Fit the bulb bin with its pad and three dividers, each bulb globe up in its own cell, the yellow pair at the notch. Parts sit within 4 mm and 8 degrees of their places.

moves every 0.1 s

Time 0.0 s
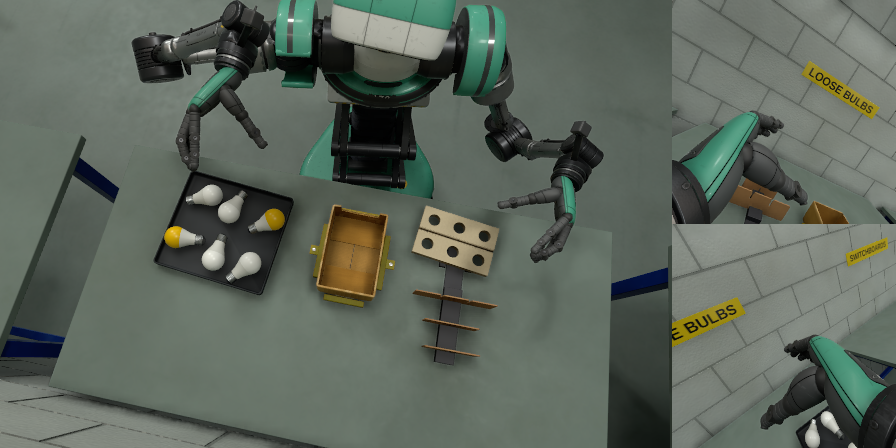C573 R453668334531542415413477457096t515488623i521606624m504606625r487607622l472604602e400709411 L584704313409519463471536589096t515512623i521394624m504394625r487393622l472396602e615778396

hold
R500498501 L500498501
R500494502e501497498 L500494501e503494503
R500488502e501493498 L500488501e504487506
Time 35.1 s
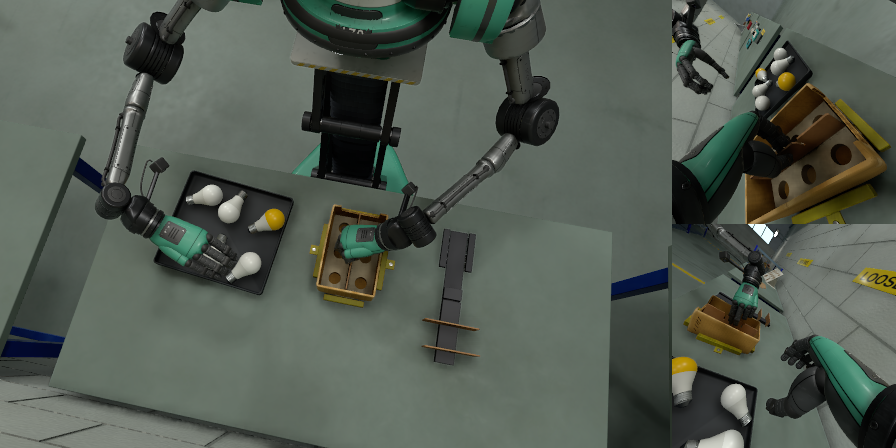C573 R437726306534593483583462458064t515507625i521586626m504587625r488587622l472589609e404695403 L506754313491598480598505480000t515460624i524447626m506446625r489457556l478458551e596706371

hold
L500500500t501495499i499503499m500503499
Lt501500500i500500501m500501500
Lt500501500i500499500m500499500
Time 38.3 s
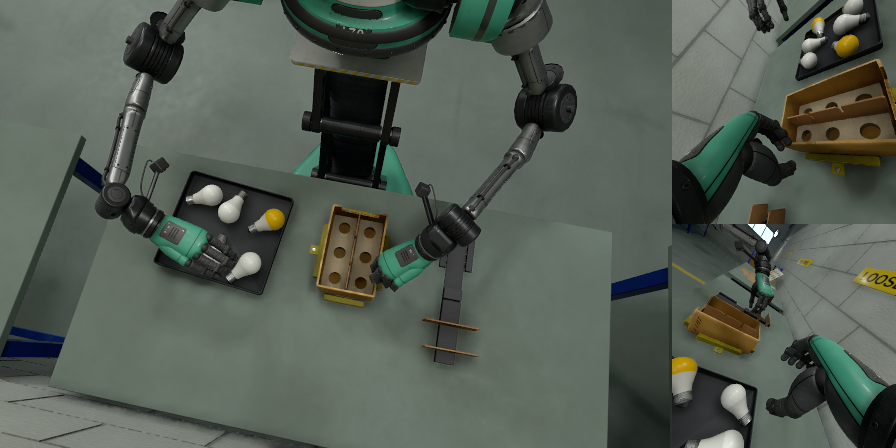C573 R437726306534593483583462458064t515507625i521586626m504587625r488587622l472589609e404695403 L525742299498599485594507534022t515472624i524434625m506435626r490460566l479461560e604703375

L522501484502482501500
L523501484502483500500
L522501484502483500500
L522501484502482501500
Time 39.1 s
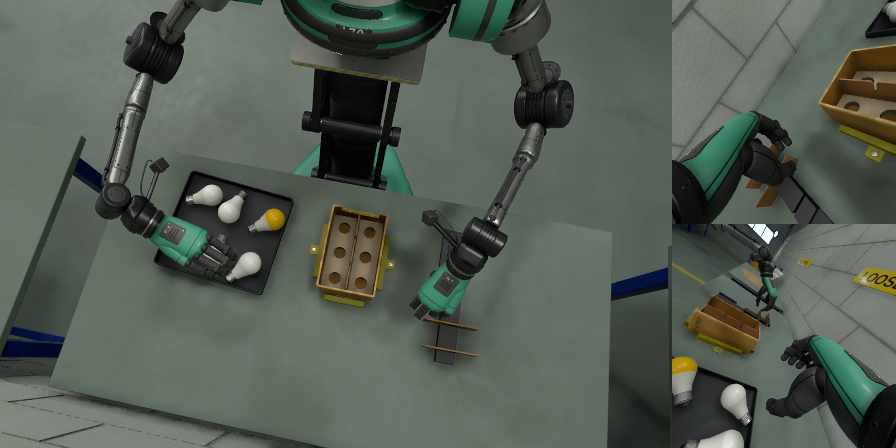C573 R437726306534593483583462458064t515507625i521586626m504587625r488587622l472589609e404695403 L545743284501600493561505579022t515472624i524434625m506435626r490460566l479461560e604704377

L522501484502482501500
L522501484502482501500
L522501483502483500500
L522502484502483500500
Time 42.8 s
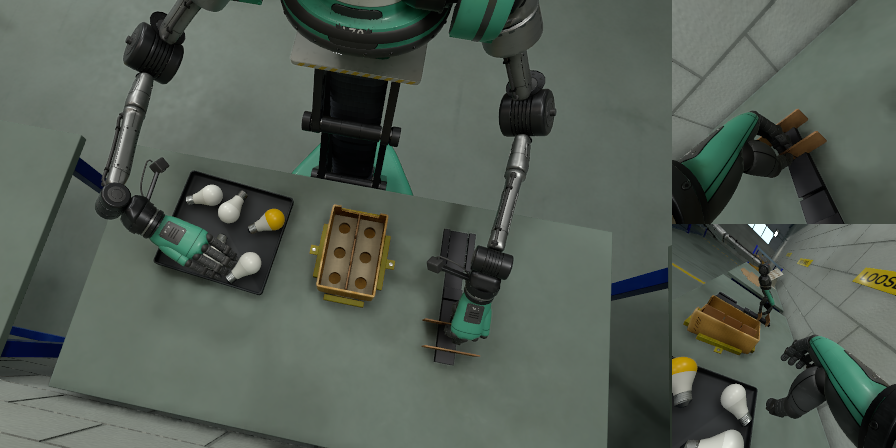C573 R437726306534593483583462458064t515507625i521586626m504587625r488587622l472589609e404695403 L561757271501600500521500598000t515459624i524446625m507446625r490460561l479460555e596707375

Lr500499497l500500498
L500498500
L500490500r500499497l500499498
L500481500
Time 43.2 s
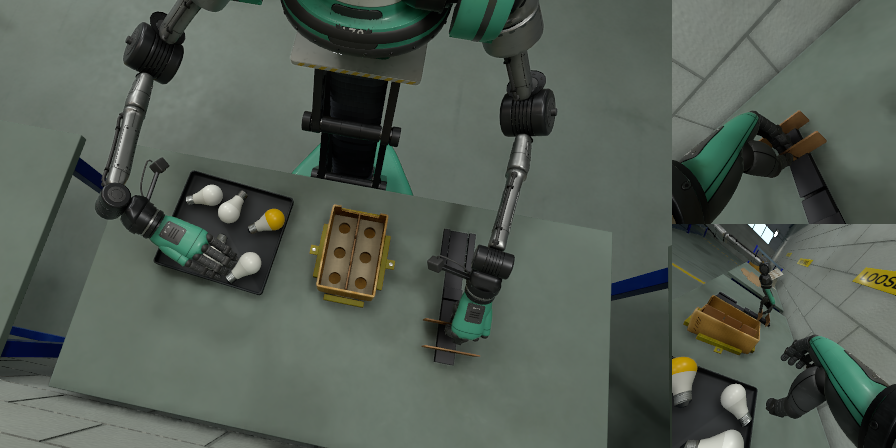C573 R437726305534593483583462458064t515507625i521586626m504587625r488587622l472589609e404695403 L561756271501600500521500598000t515459624i524446625m507446625r490459558l478460553e597707375

L499474501
L496471502500501500500r500499499l500499499
L489471507500502501500
L480474512500503501500
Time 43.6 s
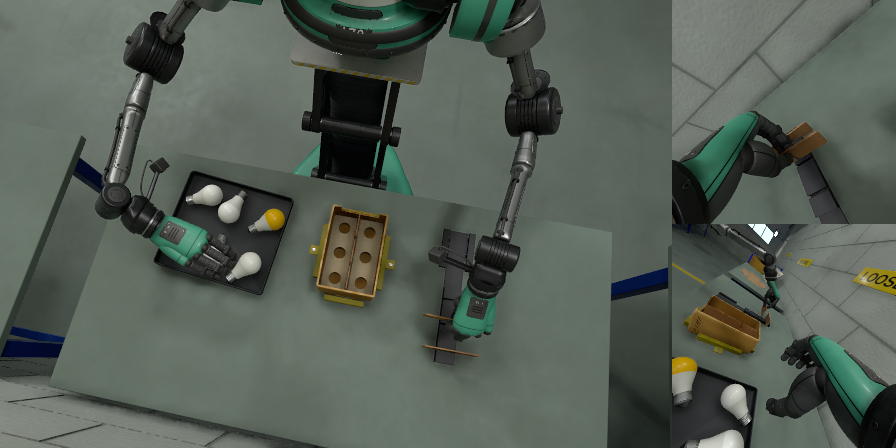C573 R437726305534593483583462458064t515507625i521586626m504587625r488587622l472589609e404695403 L558743274500600499523501597000t515459624i524446625m507446625r490458556l478459551e599705374

L468477519499505500500r500499499
L458478523499506500500
L454480527499507501500
L452483528499507501500
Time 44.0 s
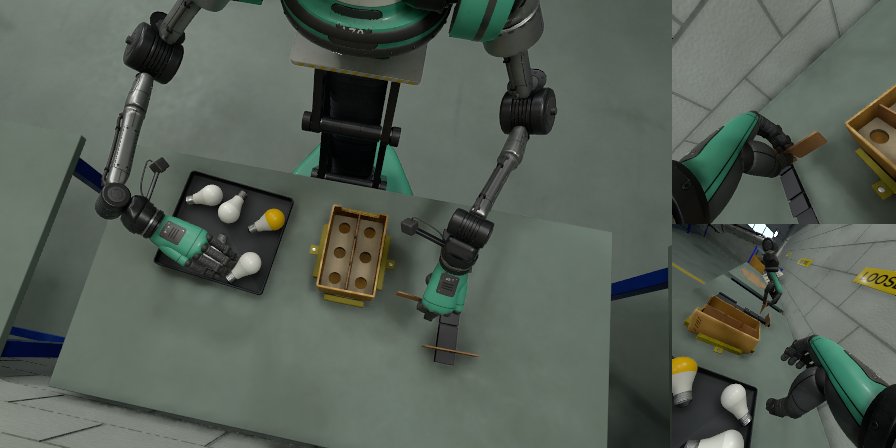C573 R437726306534593483583462458064t515507625i521586626m504587625r488587622l472589609e404695403 L541734284499600497531503595000t515459624i524446625m507446625r490457556l478458551e597707376

L452489528499507501500
L452494527499507501500
L452501528499507501500
L452505527499506501500
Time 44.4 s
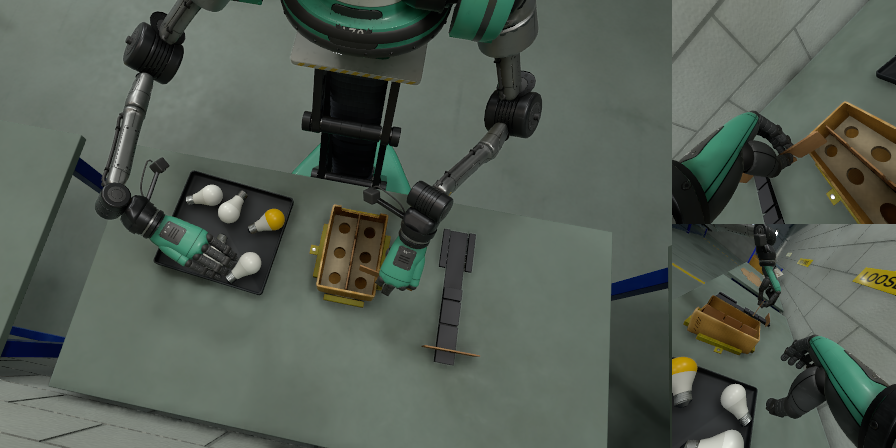C573 R437726306534593483583462458064t515507625i521586626m504587625r488587622l472589609e404695403 L523732294498600495539505592000t515459624i524446625m507446625r490457556l478458551e591711377

L456507525499506501500
L462508522499506501500
L471507517499504501500
L480504512499503500500
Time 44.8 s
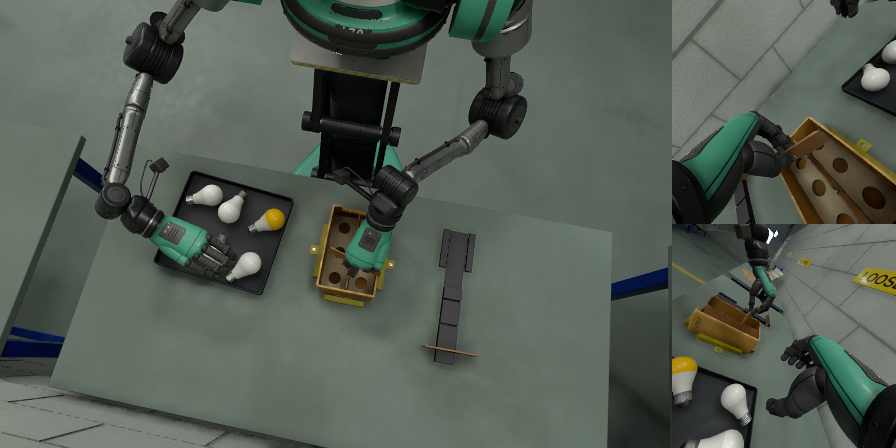C573 R437726306534593483583462458064t515507625i521586626m504587625r488587622l472589609e404695403 L506735305497600493546508588000t515459624i524446625m507446625r490457556l478458551e584714379

L490502506
hold
hold
hold
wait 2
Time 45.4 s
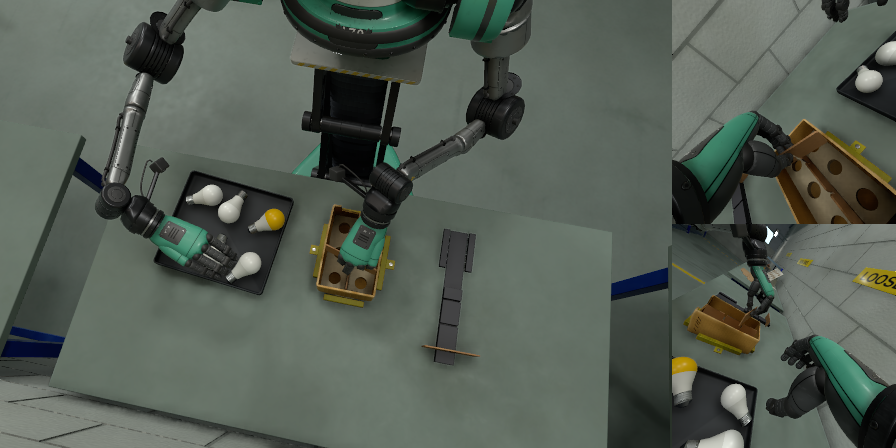C573 R437726306534593483583462458064t515507625i521586626m504587625r488587622l472589609e404695403 L504735305497600493547508588000t515459624i524446625m507446625r490457556l478458551e583714380

L501502500
L501504500501500499500
L501506500
L500505500t502488496
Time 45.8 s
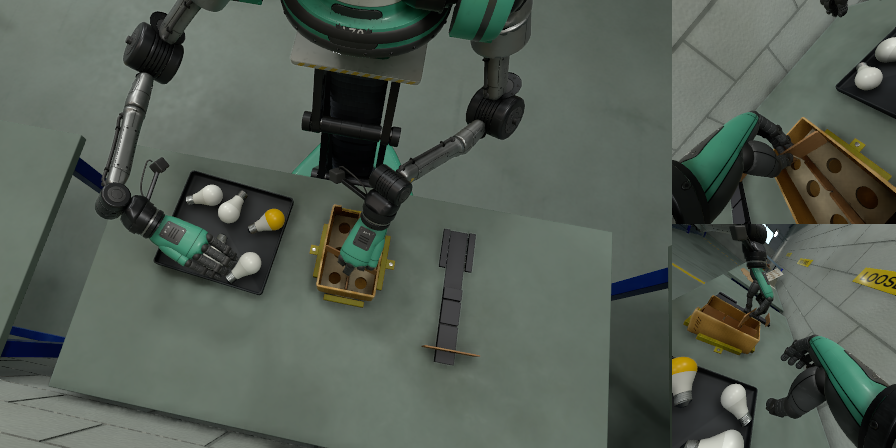C573 R437726306534593483583462458064t515507625i521586626m504587625r488587622l472589609e404695403 L505737305498600494548506588000t515459624i524446625m507446625r490457556l478458551e583714380

L500505500500498500500
L500503500500497500500
L500502500500494500500
L500502500500490500500
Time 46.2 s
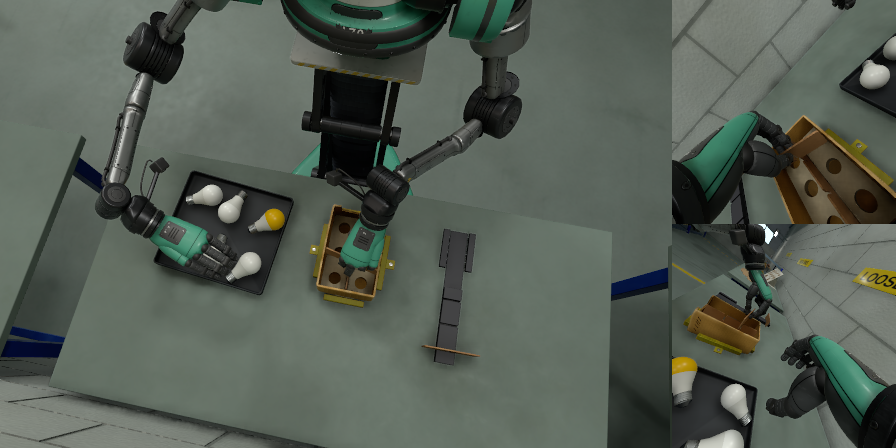C573 R437726306534593483583462458064t515507625i521586626m504587625r488587622l472589609e404695403 L505739305498600494541506591000t515459624i524446625m507446625r490457556l478458551e582715381

L499502501500488500500
L499501501500487499500
L500501500500488499500
L500501500500490500500
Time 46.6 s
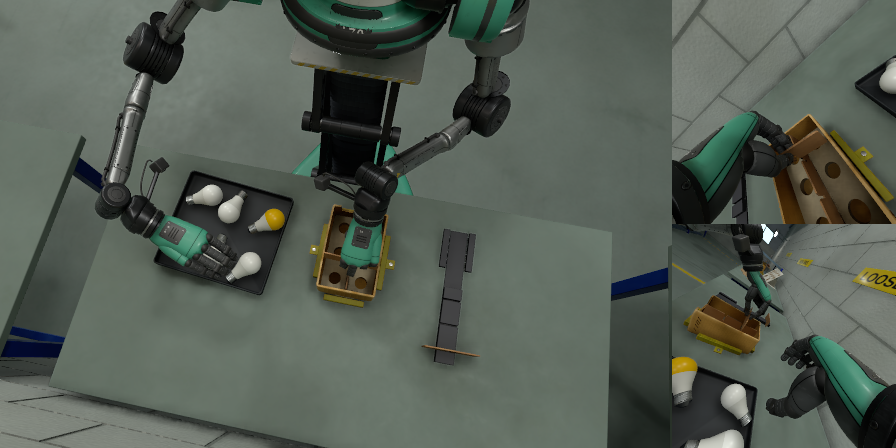C573 R437726306534593483583462458064t515507625i521586626m504587625r488587622l472589609e404695403 L504739305499600494525506597000t515459624i524446625m507446625r490457556l478458551e577717383

L500502500500493500500
L500504500500496500500
L500505500
L500505500
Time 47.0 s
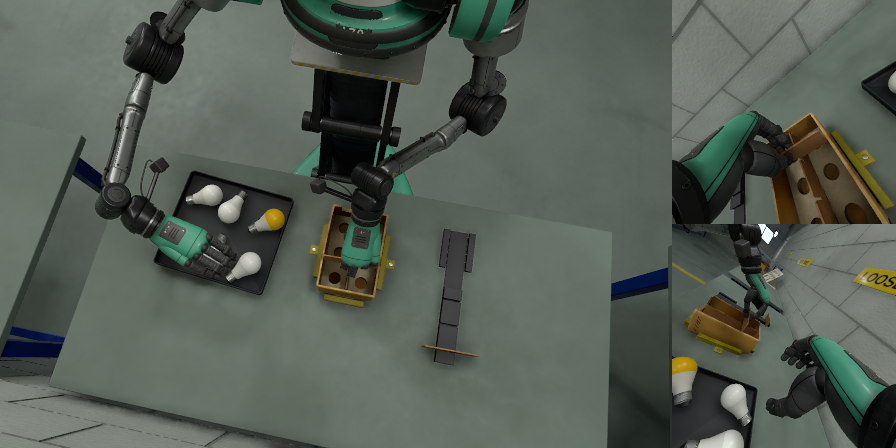C573 R437726306534593483583462458064t515507625i521586626m504587625r488587622l472589609e404695403 L504741305499600494520506598000t515459624i524446625m507446625r490457556l478458551e575717384

L500505500
L500506501
L500506501
L500500500
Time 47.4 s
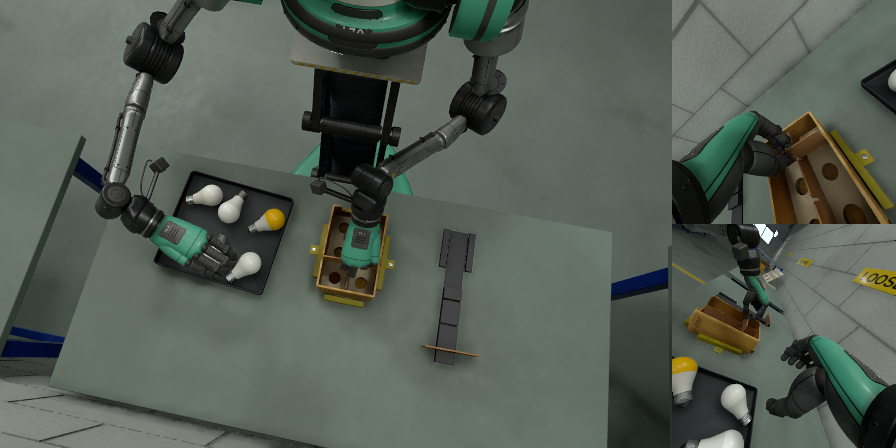C573 R437726306534593483583462458064t515507625i521586626m504587625r488587622l472589609e404695403 L504742305499600493520507598000t515459624i524446625m507446625r490457556l478458551e575718385

hold
hold
hold
hold
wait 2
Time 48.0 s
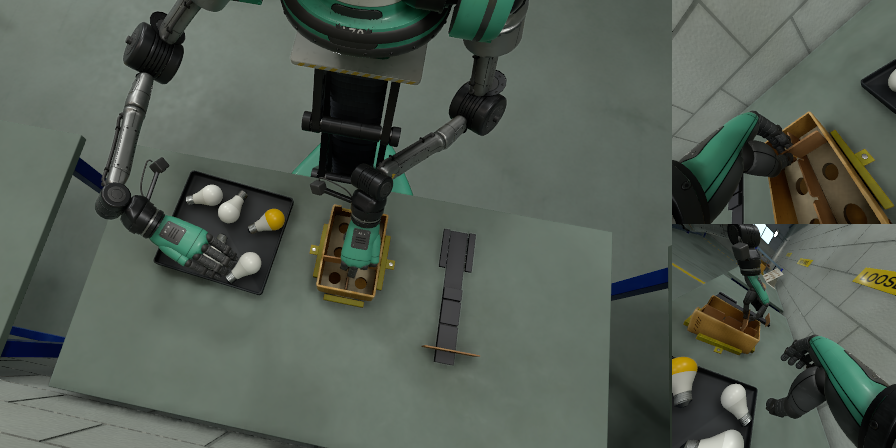C573 R437726306534593483583462458064t515507625i521586626m504587625r488587622l472589609e404695403 L504742305499600494520506598000t515459624i524446625m507446625r490457556l478458551e575717384

L500502501t503483494i498508497m499508497
L500505501t503480492i497510496m498510496
L501507501t503479491
L501510501m499510495
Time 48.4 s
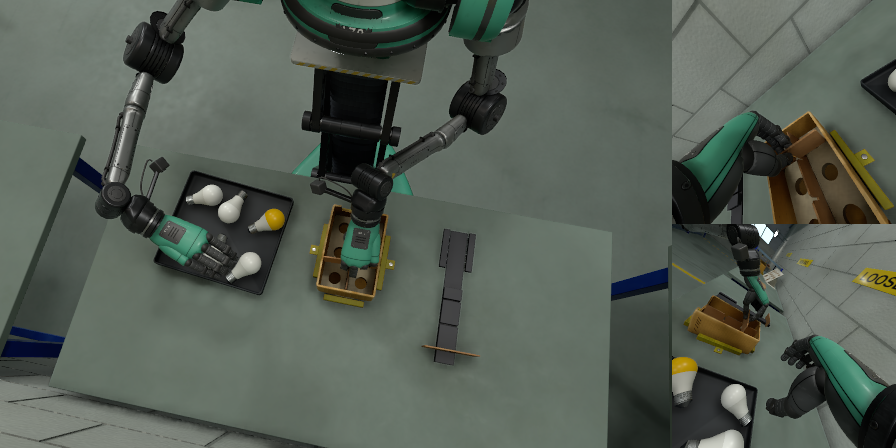C573 R437726306534593483583462458064t515507625i521586626m504587625r488587622l472589609e404695403 L504743305499600493520507598000t515458624i523446625m505446625r490457556l478458551e575718385

L501512501i498511495
L501513501
L501511500
hold
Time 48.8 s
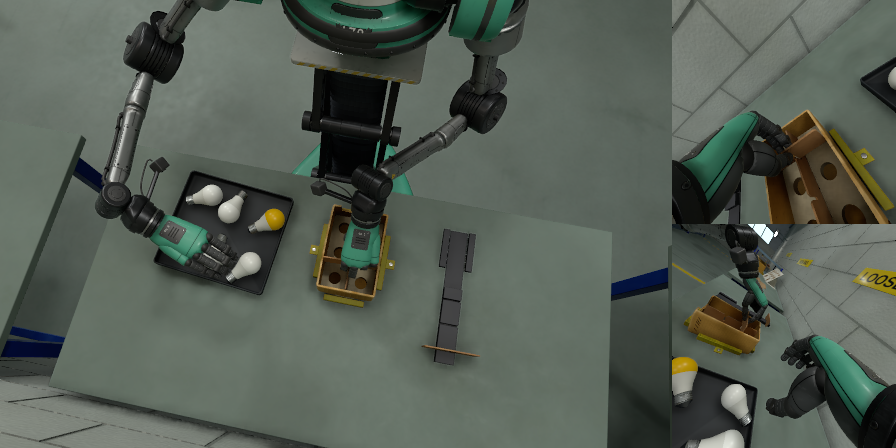C573 R437726306534593483583462458064t515507625i521586626m504587625r488587622l472589609e404695403 L504744305499600493520507598000t515458624i523446625m506446625r490457556l478458551e575718385

hold
hold
L500500499500500500500
hold
hold
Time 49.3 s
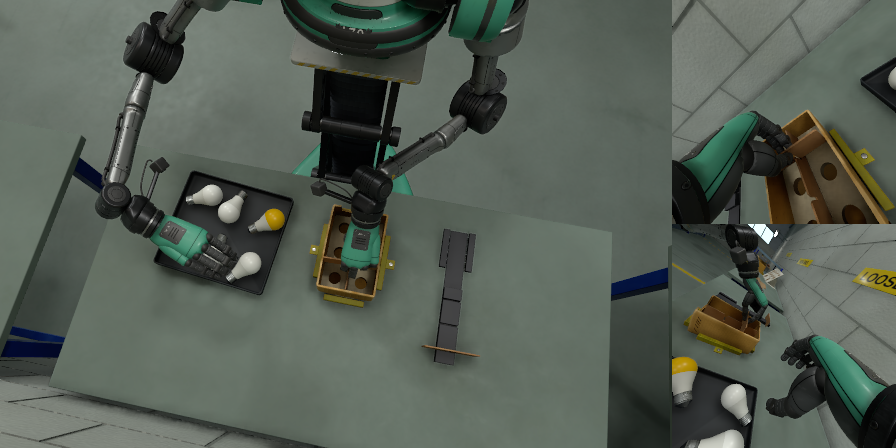C573 R437726306534593483583462458064t515507625i521586626m504587625r488587622l472589609e404695403 L504744305499600493520507598000t515458624i523446625m506446625r490457556l478458551e575718385

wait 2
Lt502486495i499507498m500507497
Lt501496499i500502499m500502499
Lt500501500i500499500m500499500
Lt500501500
Lt500501500i499498500m500498500
Lt500502500i500498500m500498500
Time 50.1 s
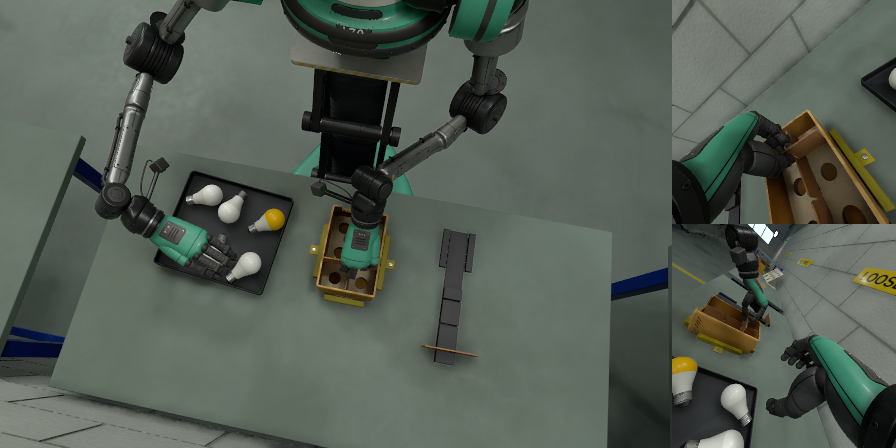C573 R437726306534593483583462458064t515507625i521586626m504587625r488587622l472589609e404695403 L504744305499600493520507598002t515461624i524444625m506445626r490457556l478458551e575718385

Lt500504500i500496500m500496500
Li500497500r500500501
Lt500503500i500499500r500503503l500500503
Lt500502500r500502506l500501504
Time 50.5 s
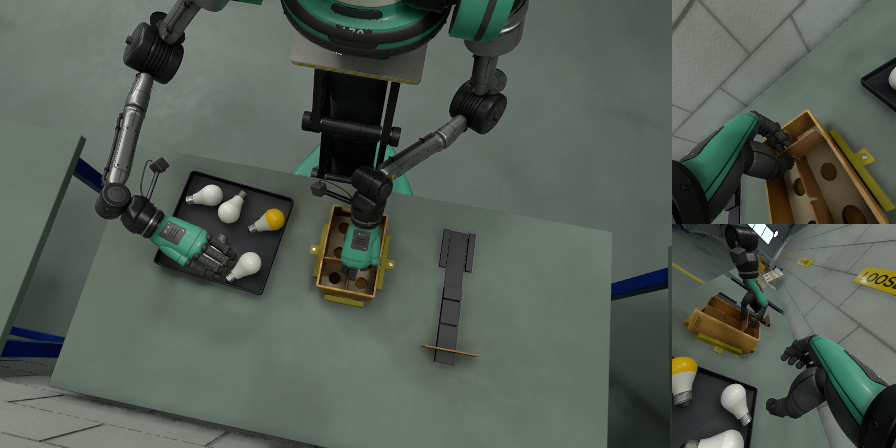C573 R437726306534593483583462458064t515507625i521586626m504587625r488587622l472589609e404695403 L504745305499600493520507598009t515465624i524440625m506441626r490458557l478459552e575718385

L500499500t500503500i500498500m500498500r500501504l501502506
L500495501501500499500t500507500i500494500m500494500r500500503
L500490502t500506500r500500502l500500502
L500484501r500500502l500500502
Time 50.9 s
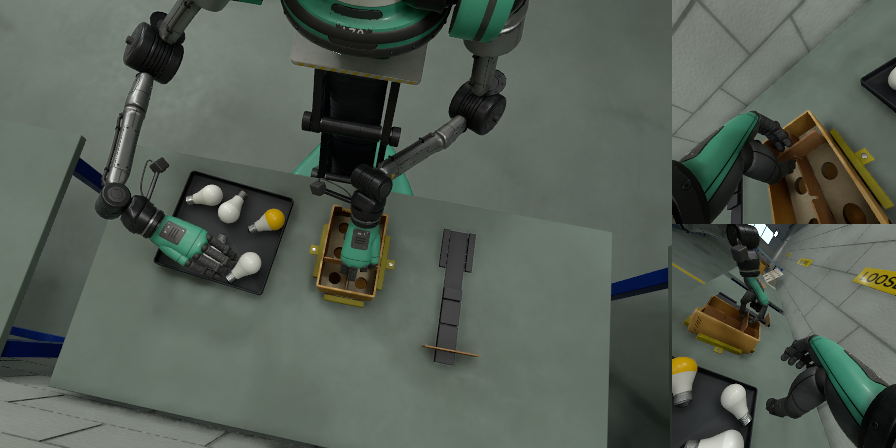C573 R437726306534593483583462458064t515507625i521586626m504587625r488587622l472589609e404695403 L504743305500600494520506598020t515470624i524436625m506436626r490460562l478460557e575718385

L500482501500501500500r500500502
L501485501501503500500r500500502
L502490502501507500500r500500502
L503494503502511499500r500500502
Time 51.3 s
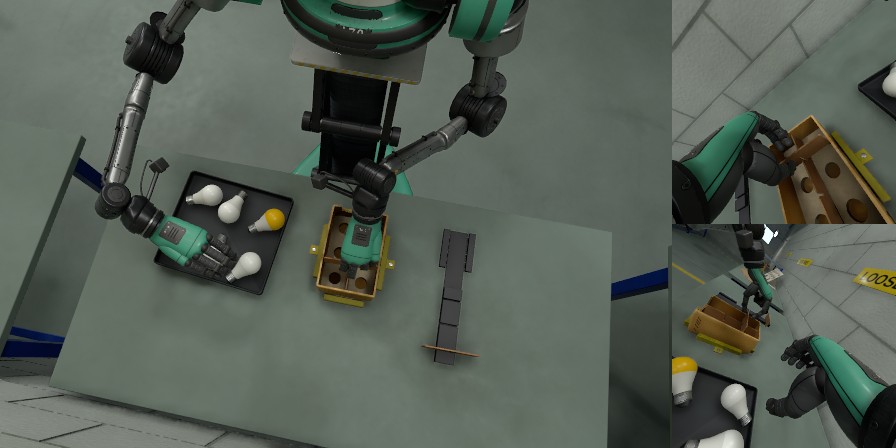C573 R437726306534593483583462458064t515507625i521586626m504587625r488587622l472589609e404695403 L504737306500600495523505597022t515472624i524435625m506435626r490460564l478460559e575717383

L503497505503515499500
L504498506503517499500
L504498506502516500500
L503499504502512500500
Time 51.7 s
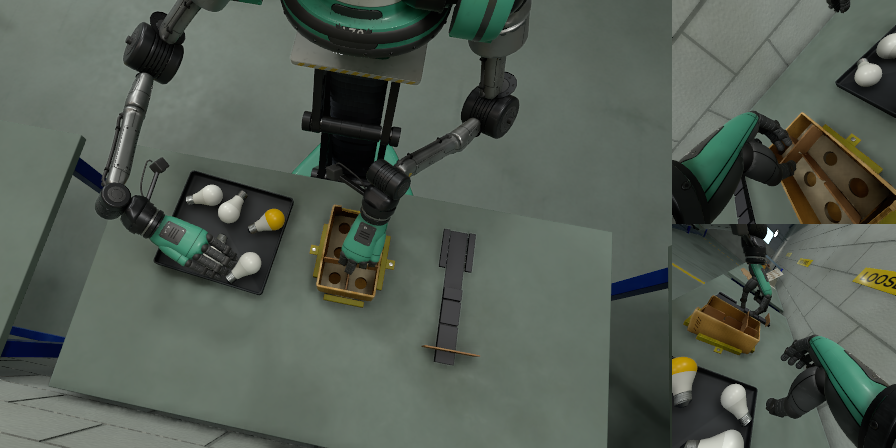C573 R437726305534593483583462458064t515507625i521586626m504587625r488587622l472589609e404695403 L506736308501600498546502589022t515472624i524435625m506434626r490460566l478460559e581715381

L502500503502508500500
L500499501501505500500
hold
L500500500
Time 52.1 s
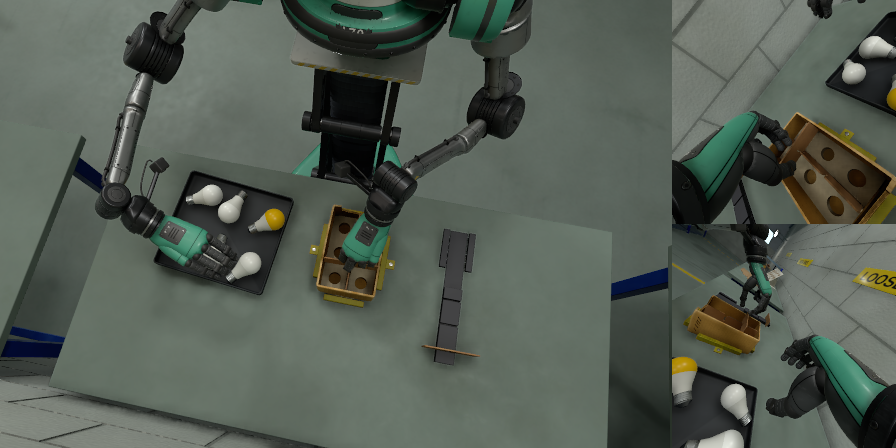C573 R437726306534593483583462458064t515507625i521586626m504587625r488587622l472589609e404695403 L507736309501600500553500585022t515472624i524435625m506434626r490460566l478460559e583714380

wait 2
L500501500500499500500
L500504500500498500500
L500508500500497500500
L500510500499496500500
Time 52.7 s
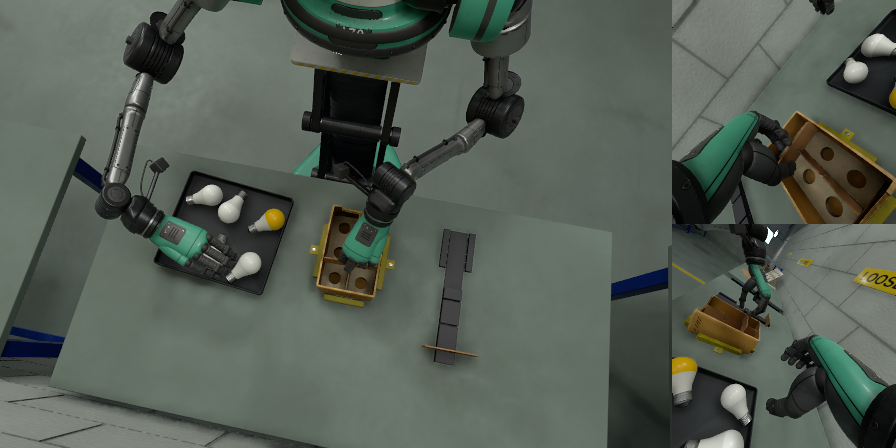C573 R437726306534593483583462458064t515507625i521586626m504587625r488587622l472589609e404695403 L507737309501600500552500586022t515472624i524435625m506434626r490460566l478460559e583715381

L500509500
L500508500500499500500
L500507501
L501509501
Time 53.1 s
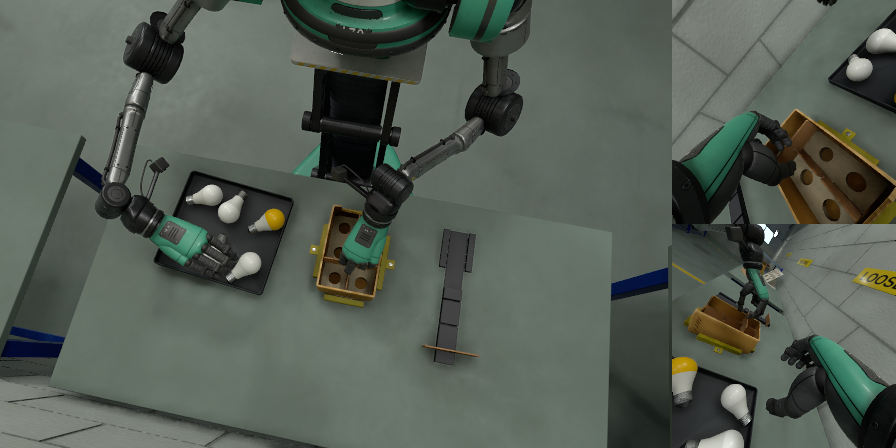C573 R437726306534593483583462458064t515507625i521586626m504587625r488587622l472589609e404695403 L506740309500600499549501587022t515472624i524436625m506435625r490460566l478460559e583715382

L501512501
L502514501i500498501
L502515501
L502516500i501495502m500497501
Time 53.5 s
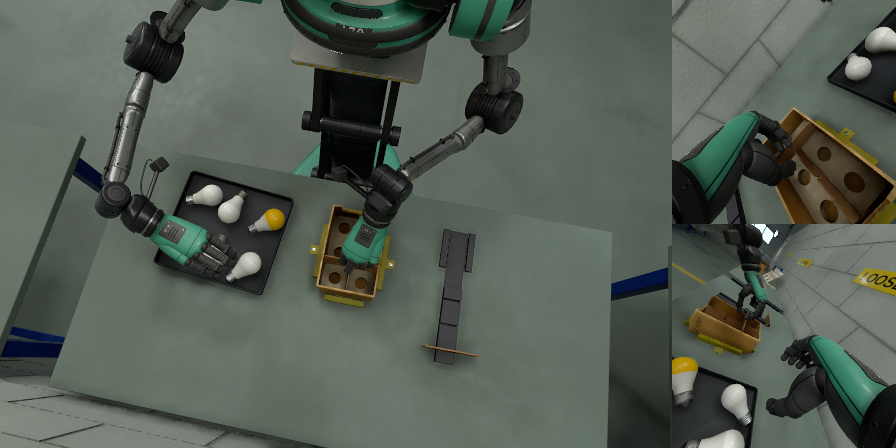C573 R437726306534593483583462458064t515507625i521586626m504587625r488587622l472589609e404695403 L506742309500600498549502587019t515472624i523438624m506437624r490460566l478460559e583715383

L502516499i501494502
L502515499501499499500i501493502m500495502
L502515500i501492502
L501514500m501494504
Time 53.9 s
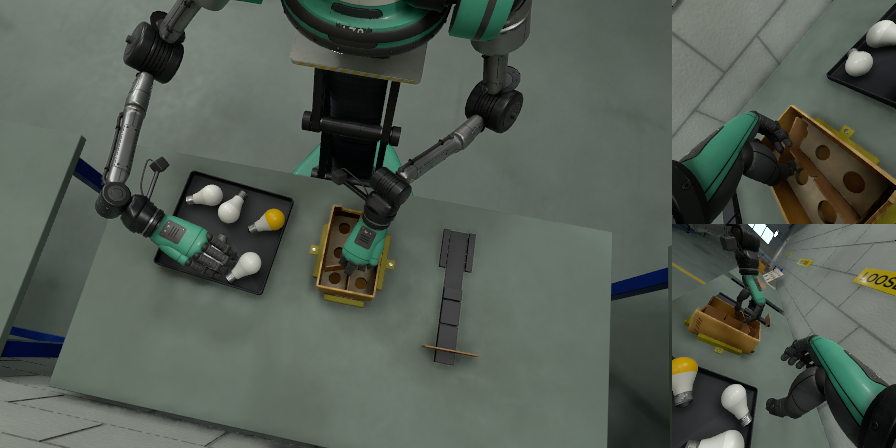C573 R437726306534593483583462458064t515507625i521586626m504587625r488587622l472589609e404695403 L506745309500600498548502587019t515472624i524437625m506438622r490460566l478460559e583716384

L501516500i501492502m501492505
L501516501m501491505
L502515501i501491502m501490506
Lm501490506
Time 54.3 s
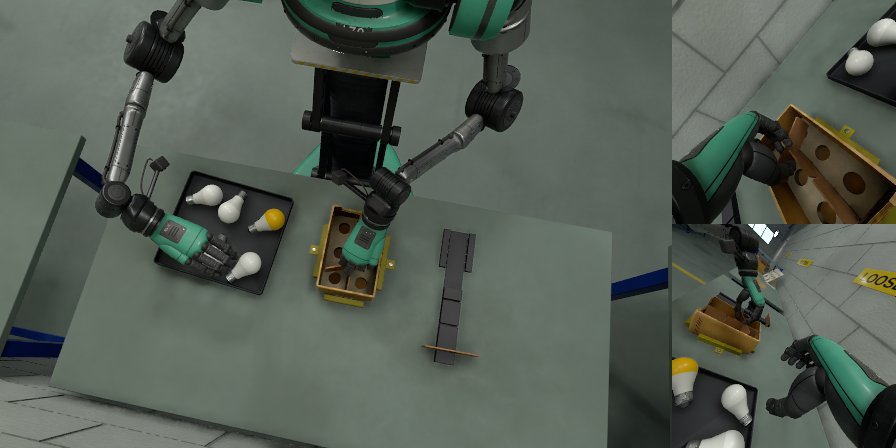C573 R437726306534593483583462458064t515507625i521586626m504587625r488587622l472589609e404695403 L506746309500600497548503587020t515472624i524436625m506438622r490460566l478460559e583716385

Lm501489507
Li500491502m501488507
hold
Li500491501m501487507
L501513500m501486508
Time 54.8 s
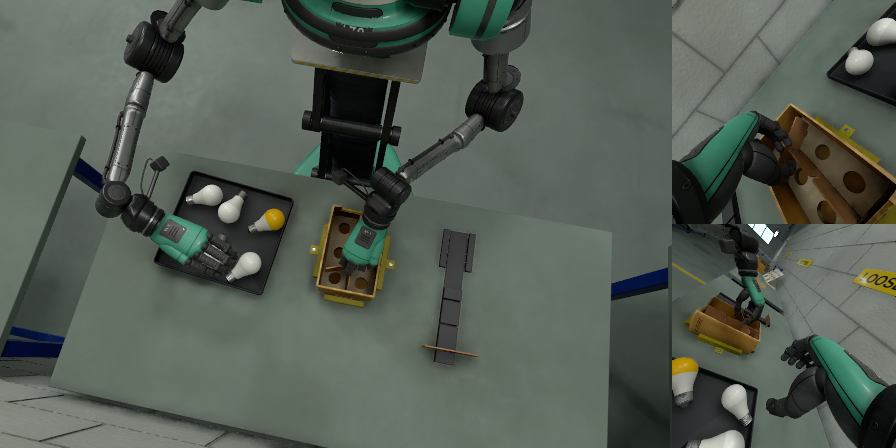C573 R437726306534593483583462458064t515507625i521586626m504587625r488587622l472589609e404695403 L506746309500600496548503587021t515472624i523435626m506437623r490460566l478460559e583716385

L501515500i501491501
L501517500m501485508
L501516500i500495501m501489505
L502517500i500495501m501488505
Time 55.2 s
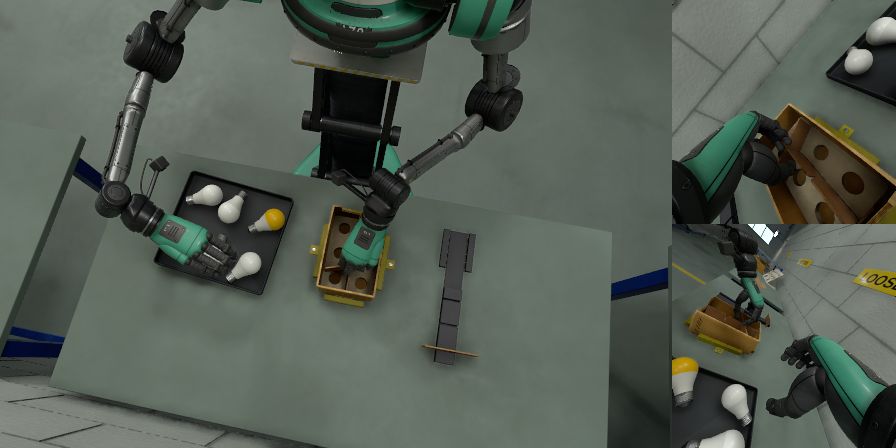C573 R437726306534593483583462458064t515507625i521586626m504587625r488587622l472589609e404695403 L506747309499600496548504587023t515472624i524433626m506436626r490460566l478460559e583716385

hold
Li500496501
Lm501487504
hold
L503515500i500496500
L503512500m500486505
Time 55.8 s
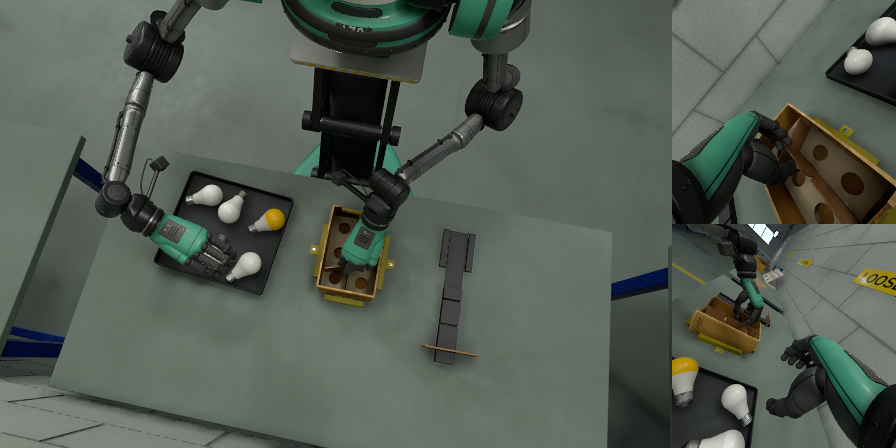C573 R437726306534593483583462458064t515507625i521586626m504587625r488587622l472589609e404695403 L506748309499600496549504587023t515472624i524434626m507435625r490460566l478460559e583716385

L502509500
L501505500i501497501
L501503499i501499501
L500501499
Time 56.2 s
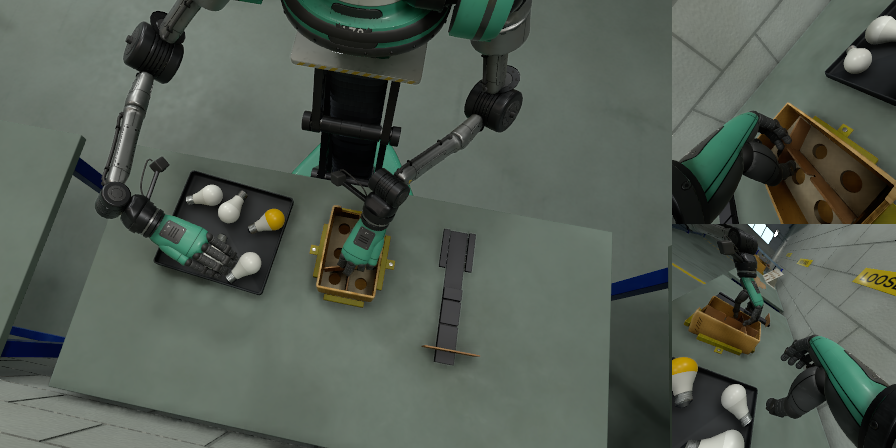C573 R437726306534593483583462458064t515507625i521586626m504587625r488587622l472589609e404695403 L506747309500600497548502588025t515472624i524431626m506433626r490460566l478460559e583716385

L500498499i499503499m500490504
L499497500i499504499
L498495499501499500500m500498500
L495494498501496500500m500500499
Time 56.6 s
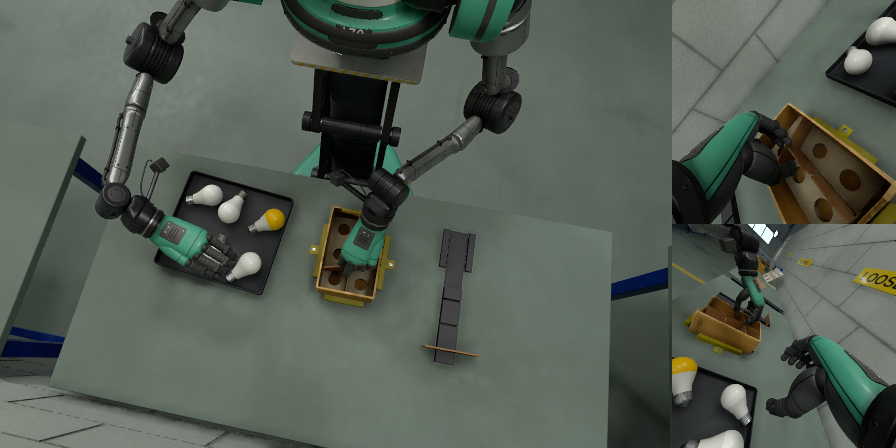C573 R437726306534593483583462458064t515507625i521586626m504587625r488587622l472589609e404695403 L506746309501600499548501588027t515472624i524434625m506426629r490460566l478460559e582716384

L491495497501492500500m500506497
L485499496501488500500m500508497
L482502495502485499500m500507498e473503493
L482502495502485499500m500504499e478500488
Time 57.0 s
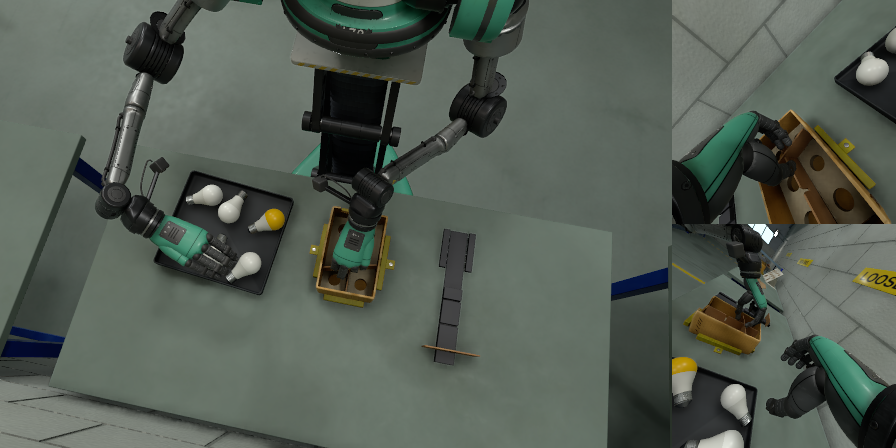C573 R437726306534593483583462458064t515507625i521586626m504587625r488587622l472589609e404695403 L500745308501600501533499594024t515472624i524435625m506433626r490460566l478460559e573717382

L485502496501487500500m500502499e486497486
L491506497500492500500e495497490
L497511499500496500500e501497494
L500513500e505498496
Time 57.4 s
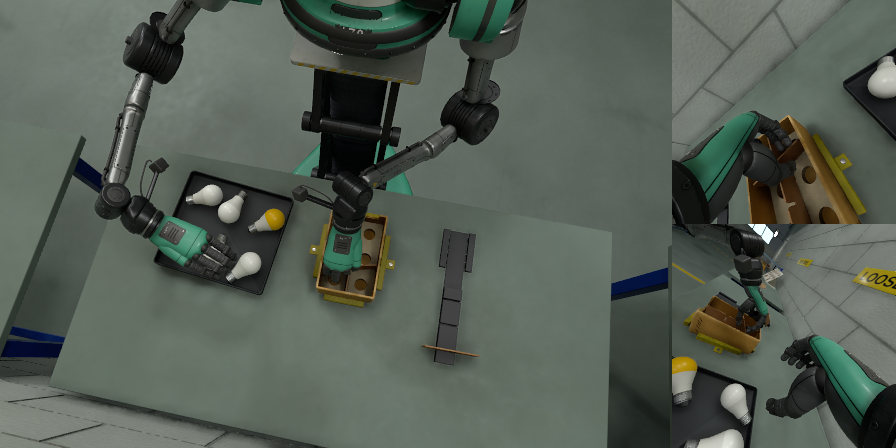C573 R436726305534593483583462458064t515507625i521586626m504587625r488587622l472589609e404695403 L496747306501600502521498598023t515472624i524435625m506435625r490460566l478460559e570716378

L500511500e506498496
L500507500
hold
hold
